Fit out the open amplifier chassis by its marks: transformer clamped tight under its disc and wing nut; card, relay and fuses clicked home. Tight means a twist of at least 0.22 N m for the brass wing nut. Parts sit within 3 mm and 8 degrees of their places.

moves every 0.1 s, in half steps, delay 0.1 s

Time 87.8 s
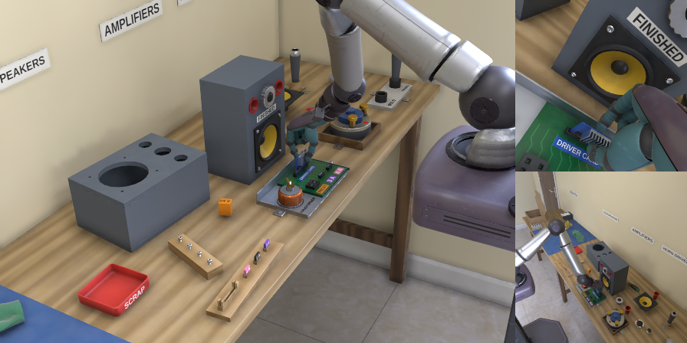C531 R516711621500600500415500552008t515531624i516562626m507545563r490543556l478541552e530586562

R491430477500518500500m500500504r500500504l500499502
R477438453500530500500i500504500r500500504l500500502e505438423
R464458432500540500500m499500502r500500502e491452404
R455478415500546500500r500500502e476470390
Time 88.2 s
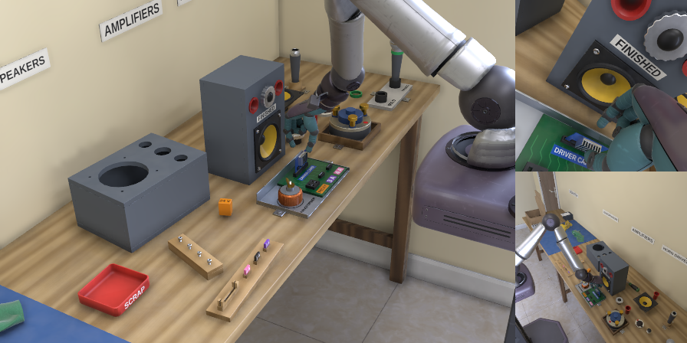C531 R515701618499600500419500559019t515523624i515571626m507544570r490541563l478539556e532577555

R454490407499548498500m500500502l500500502e472484380
R453494406499550498500m500500502r500500502
R453498406499550498500m500500502r500499501
R452498407500550500500m500500502r500499501l501500501
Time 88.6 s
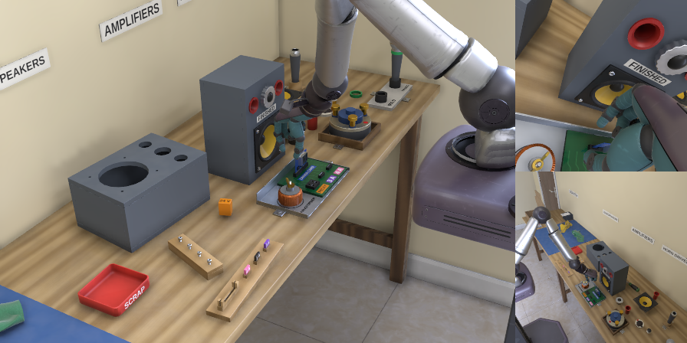C531 R506698602500600499441500581019t515523624i515571626m506543572r490541565l478539559e527573531

R448498409500550500500m500500502r500499501
R440500415500548500500
R431500424500548500500
R423504436500550500500
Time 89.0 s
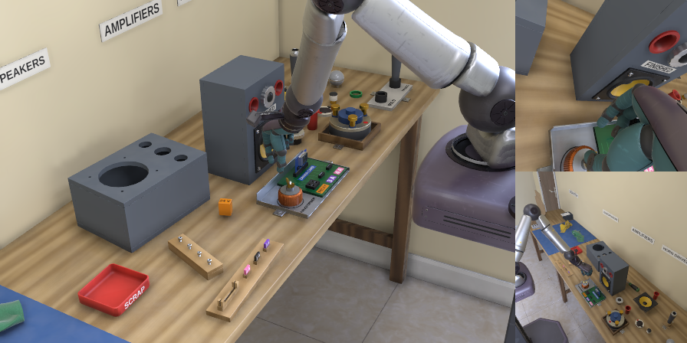C531 R496698587499600500466500594019t515523624i515571626m506543574r490540566l479539559e525576511

R415506449502550499500
R407508465500550500500
R403510478500548500500
R410510487499544498500
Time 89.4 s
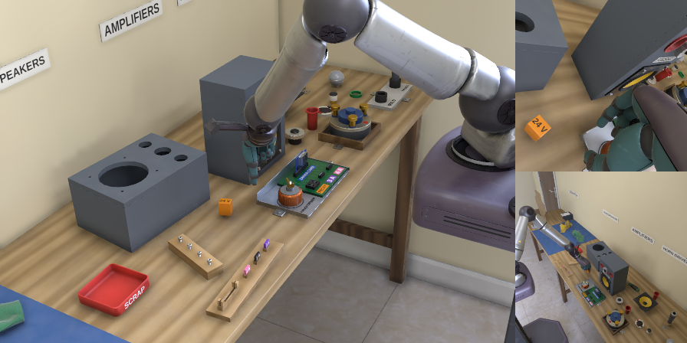C531 R484699580499600500491500600019t515523624i515571626m506543574r490540566l479539559e523582502

R424508493499538498500
R452504497500526500500
R477502499
hold
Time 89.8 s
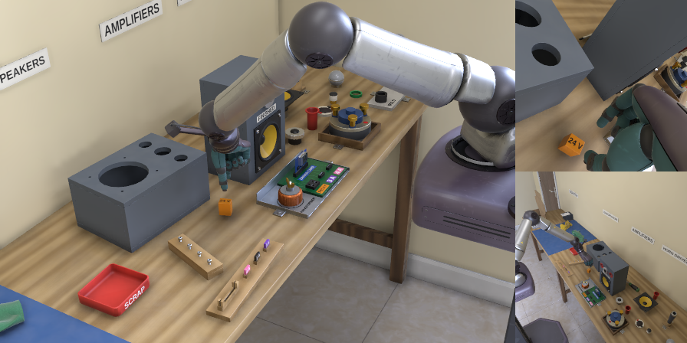C531 R470701578500600500514500599019t515523624i515571626m506543574r490540566l479539559e517591502

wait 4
R504498502
hold
R504498502
hold
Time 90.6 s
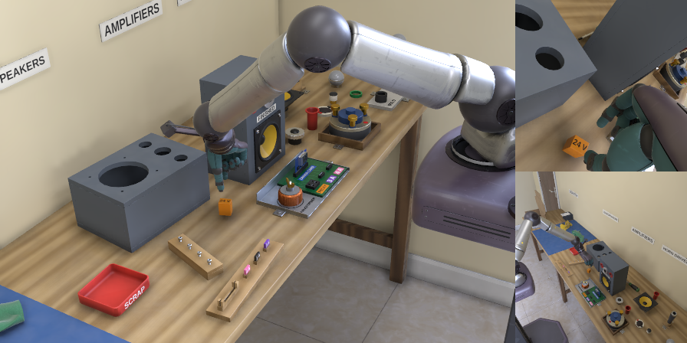C531 R469701578500600500516500599019t515523624i515571626m506543574r490540566l479539559e517592503

hold
R504526502
R506554501
R506574501e476550512
R503574500500502500500e476554512
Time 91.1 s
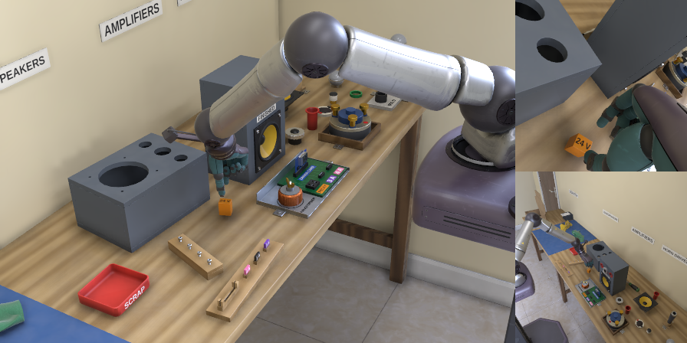C531 R470708578500600500516500599019t515523624i515571626m506543574r490540566l479539559e515597503

R503560500
R506542501t500505500i500494500
R503524500
Rt500505500i500494500
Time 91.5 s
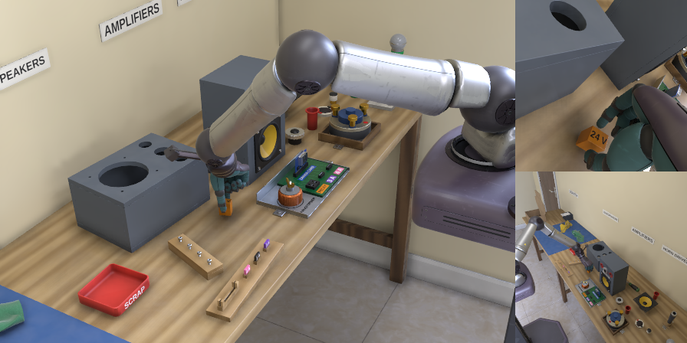C531 R470716578500600500516500599014t515526624i515567626m506543574r490540566l479539559e512603504

R503504500t500504500i500494500
Rt500504500i500494500
Rt500504500i500494500
Rt500503499i500495499
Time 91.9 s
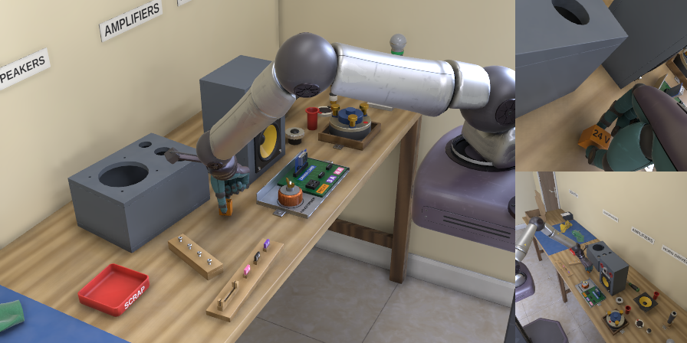C531 R470717578500600500516500599009t515529625i515562626m506543574r490540566l479539559e512603504

Rt501511497i502489496m500500498r500500498l500500499
Rt502518494i503482493m500500497r500500497l500500497
R503490500t502521493i503481492m500500497
R503476500t502521493i503481493m500500497r500500497
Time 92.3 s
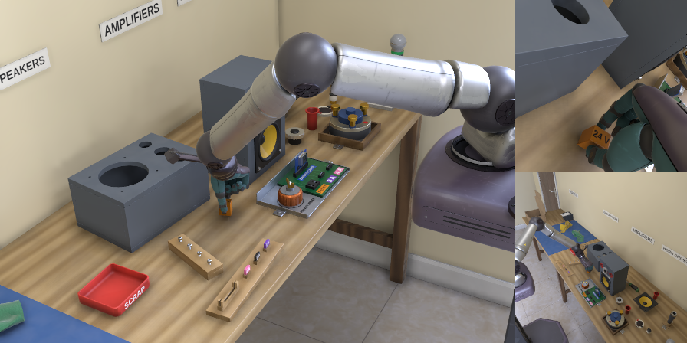C531 R470717578500600500516500599007t515530624i515560625m506543572r490540564l479539557e512603504

R504452502500492500500m500500497r500500497l501501498
R507428503500482500500m500500497l501501498
R519414509500470500500i504480492m500500497r500500497l501501498
R538414520500460500500m500500497l500500498
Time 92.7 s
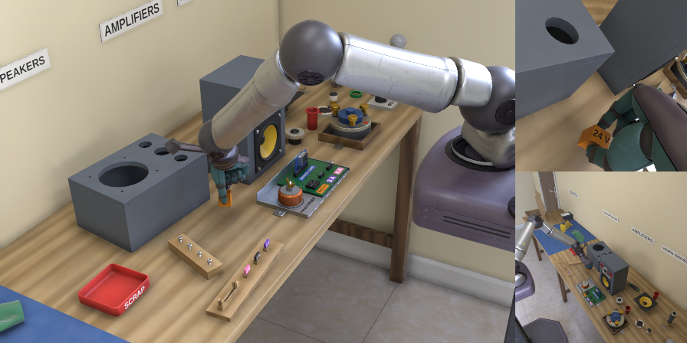C531 R470709578500600500511500599007t515530624i515560626m507544569r490540561l479540555e514598504

R560428529500452500500m500500497r500501497l500500498
R577448536500450500500
R588470541500450500500m500500497r500501498l500501498
R592484543500450500500
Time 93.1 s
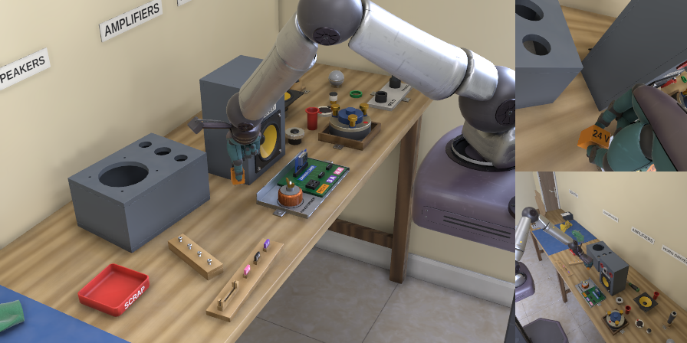C531 R481697584500600500481500598007t514530624i518560626m507544565r490541558l479540552e523580508

R594494544500450500500t504520493i501480492m500501498r499501498
R595498545500448500500
R595498545498448501500
R595498545498448501500t503520494m500501499r500502499l500501499
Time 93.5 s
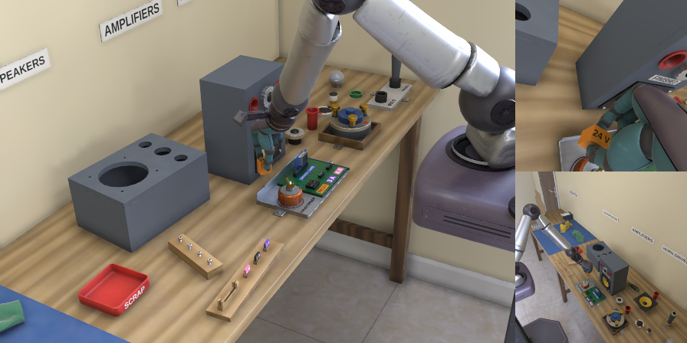C531 R495697591500600501456500590007t516530624i515560625m507545563r490542556l478541551e526575516

R595500545498450501500e528478602
R595504545500450500500
R593514542500450500500
R589530540498450501500
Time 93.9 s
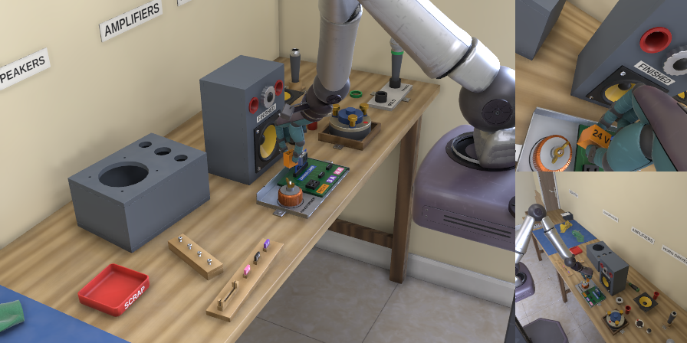C531 R510697598501600500432500574008t516530624i516560625m507545562r490543555l478542550e530570533

R573548531498454501500
R549562521498460501500
R527556510498472501500
R512536504
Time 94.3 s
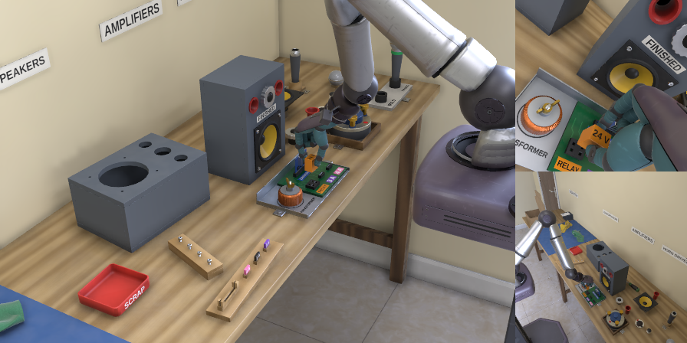C531 R521706604500600500415500552008t516530624i516560625m507545562r490543555l478542550e529579551

R506516501501494502500
R503504500501498502500
hold
hold
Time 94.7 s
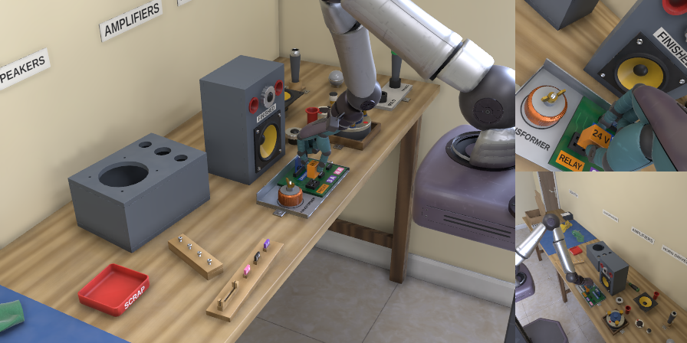C531 R522709604500600500413500550008t516530624i516560625m507545562r490543555l478542550e528581553

hold
R502498499
hold
R500498497
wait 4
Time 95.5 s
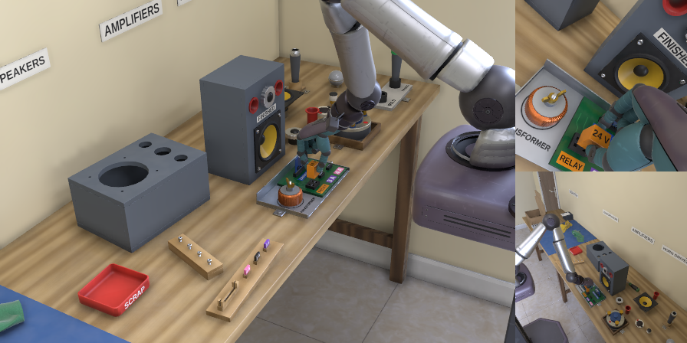C531 R522708604500600500413500550008t516530624i516560625m507545562r490543555l478542550e528581553

R501506502502498499500
R501512502
R500516500t501521493
R500516500503500500500
R500516500
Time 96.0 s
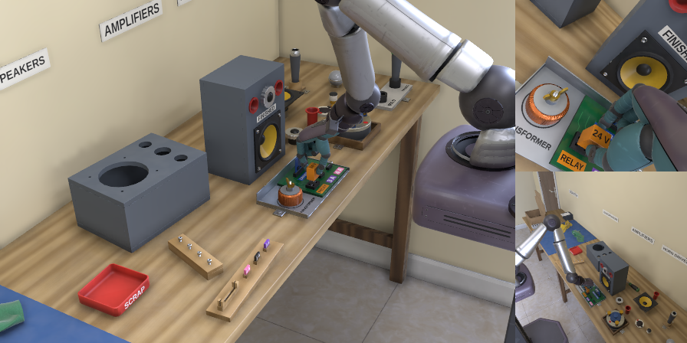C531 R521710604500600501413500549008t515530624i516560625m507545562r490543555l478542550e527583554

R502516499e487520499
R503512500e490516500
R503506500e493510500
Re496506501
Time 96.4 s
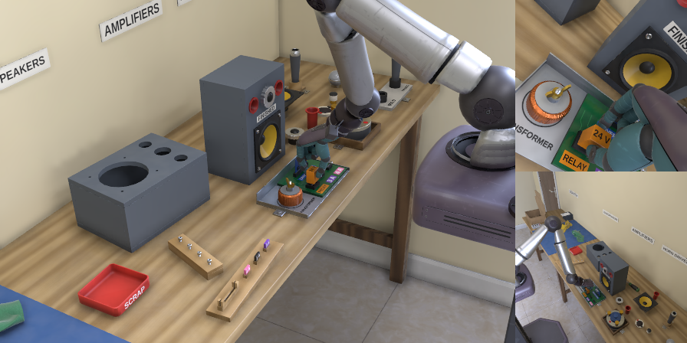C531 R521713604500600502413499549008t515530624i515560625m507545562r490543555l478542550e525586554

hold
hold
Rt503524491i504477490
R502506499t504533485i506469484l500500501
